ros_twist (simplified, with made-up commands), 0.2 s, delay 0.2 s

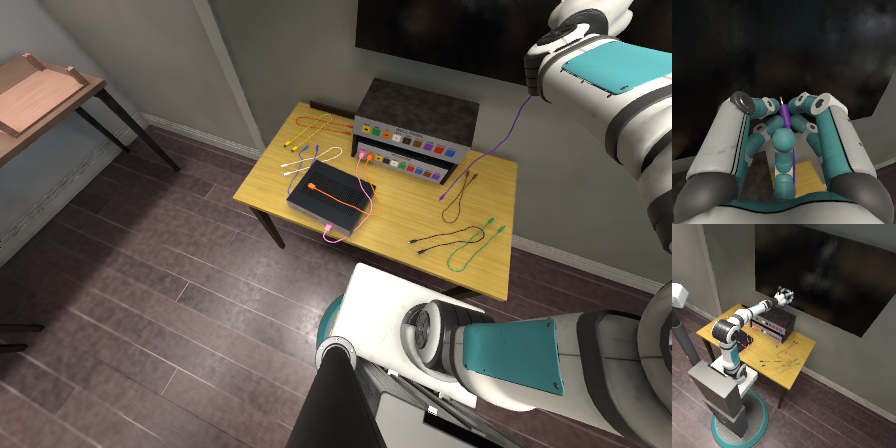R 685 -36 1444, 95 -30 2, -16 -57 -81, 23, tips 0 -22 147, 21 -7 147, 10 11 147, 12 -17 93, -7 -3 142. Base. Camera -3 210 1637, 39 16 -91, 37 -93 0

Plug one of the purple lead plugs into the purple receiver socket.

twist: {linear: {x: 0.000, y: 0.000, z: 0.000}, angular: {x: 0.00, y: 0.00, z: 0.00}}
gripper: {position: 0.008}
thumb: {thumb_x: 0.000, thumb_y: 0.000, thumb_z: 0.000}
index: {index_x: 0.000, index_y: 0.000, index_z: 0.000}
middle: {middle_x: 0.000, middle_y: 0.000, middle_z: 0.000}
ring: {ring_x: 0.000, ring_y: 0.000, ring_z: 0.000}
little: {little_x: 0.000, little_y: 0.000, little_z: 0.000}
cmd_vel: {linear: {x: 0.000, y: 0.000}, angular: {z: 0.00}}
